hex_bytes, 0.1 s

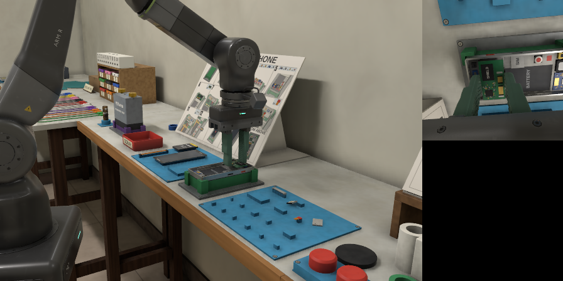R 53 281 865, 0 100 0, -85 0 -52, 29. Camera 333, 0 27 96, 100 0 0

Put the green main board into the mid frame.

7FC80180A7FD7CE801C12
